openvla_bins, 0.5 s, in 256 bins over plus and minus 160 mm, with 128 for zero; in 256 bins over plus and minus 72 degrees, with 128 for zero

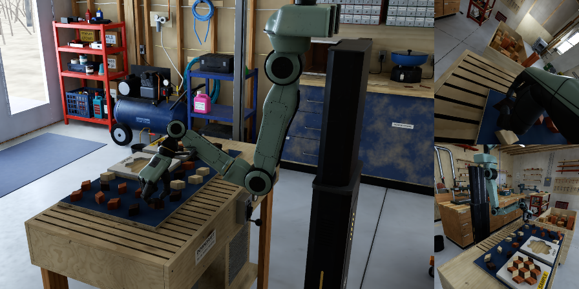R -215 201 1579, -1 93 36, -67 26 -70, 13, tips 23 33 129, 23 77 131, 8 53 76, -14 51 68. Base. Camera 827, 0 -93 -36

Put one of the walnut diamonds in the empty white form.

87 84 217 127 150 136 0 128 128 128 128 128 128 128 128 128 128 128 128 128 128 128
